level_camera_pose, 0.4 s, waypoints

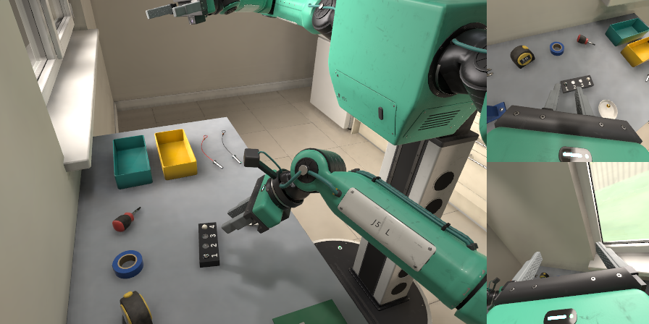R -195 152 891, -68 8 -72, -71 16 69, 110. L -21 459 482, -69 70 19, 26 0 97, 30. Camera 602, 0 56 83, 100 0 0
R451538473432508428429516569110 L495615371431570519526500597030

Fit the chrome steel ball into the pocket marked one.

done
